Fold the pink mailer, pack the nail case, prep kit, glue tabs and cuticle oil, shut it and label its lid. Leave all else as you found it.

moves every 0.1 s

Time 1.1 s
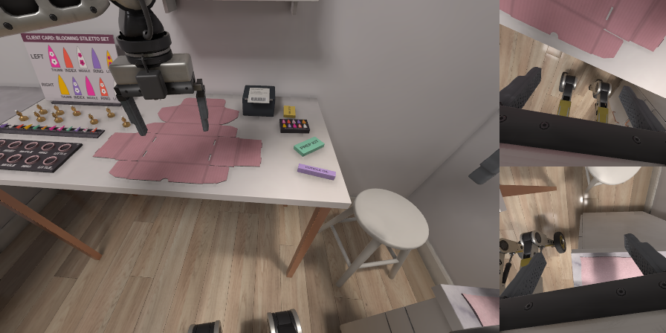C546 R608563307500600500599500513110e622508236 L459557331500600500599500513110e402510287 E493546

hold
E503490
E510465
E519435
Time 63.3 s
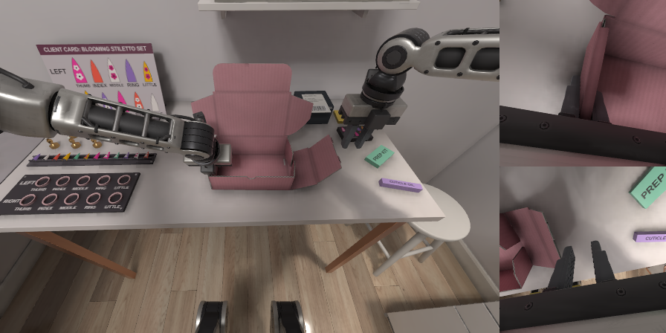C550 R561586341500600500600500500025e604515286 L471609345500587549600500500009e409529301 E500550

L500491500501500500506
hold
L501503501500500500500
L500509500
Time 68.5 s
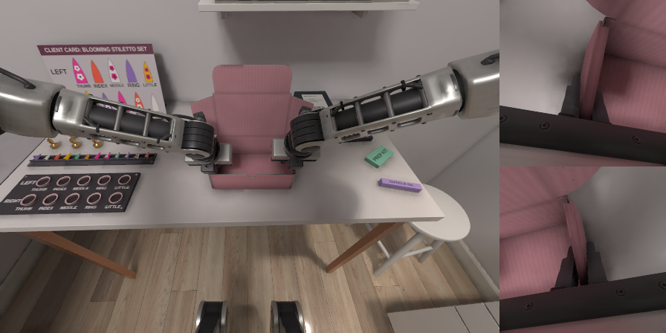C550 R523607347500588548600500500011e582520303 L471610346500588548600500500009e409529302 E500550

R502498503
hold
hold
R501502503501501500497
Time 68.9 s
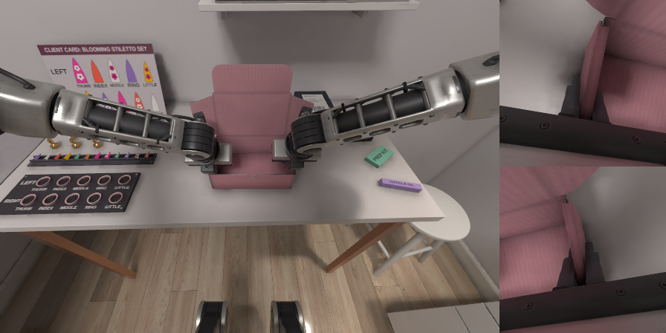C550 R524607347500587549600500500009e582521302 L471610346500587549600500501009e409529302 E500550

R501505503
R501511502
R501518502
R502523501499501500506
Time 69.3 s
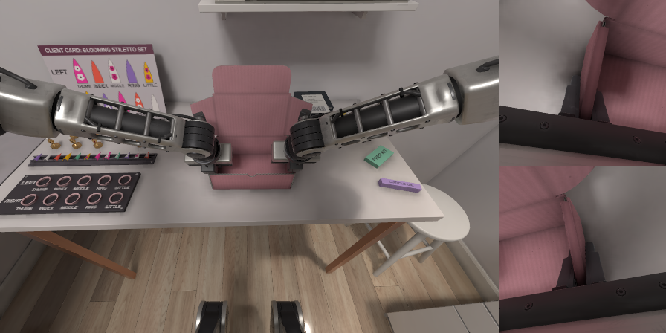C550 R524608348500586551600500500010e582522303 L471610346500588547600500501010e409530302 E500550

R502527501498501500500
R502526501
R502525501
R502525501
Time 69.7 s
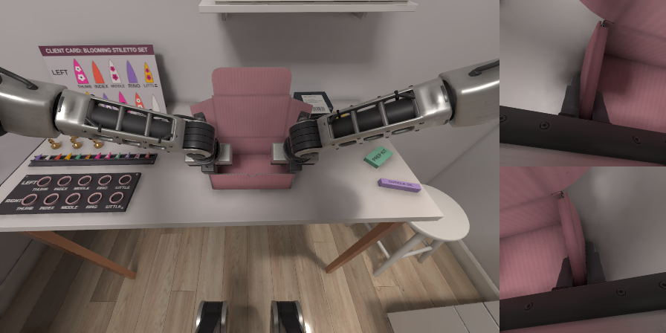C550 R524610348500587548600500500010e582524304 L471610346500588547600500501009e410530303 E500550

R502525502
hold
hold
R501514502502499500504 L501503503503501500500
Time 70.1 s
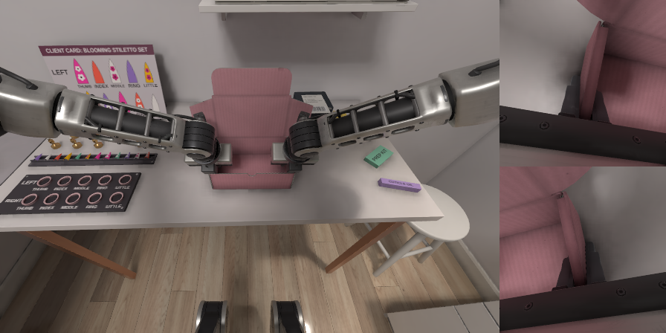C550 R523610348500588548600500500010e582524304 L471610347500588547600500501009e410530303 E500550

R501505501502498500514 L501502505503500500515
R500503501
R500502502
L499503502
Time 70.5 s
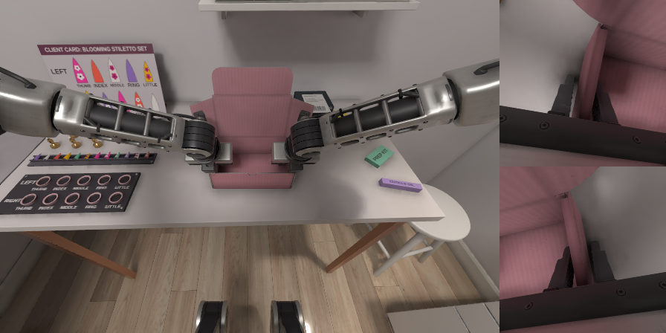C550 R523609348499587549600500502024e583523303 L471609347500587549600499501024e409529302 E500550

R501501501 L499501502
R501487501 L499487502
R501471501 L499470502
R500459501501500500500 L500459500
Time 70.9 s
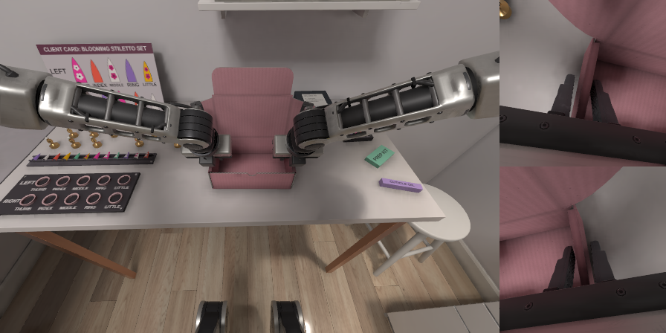C550 R524601347499587549600500502024e584520301 L471601347500587549600500501024e408526301 E500550

R503460501500502500515e507475493 L499459497500502501500e493474494
R520469503498514502500e509480491 L493464489497513505500
R537479504496527504519 L486468479493524509500
R549491505495534504500 L480473472491530511500
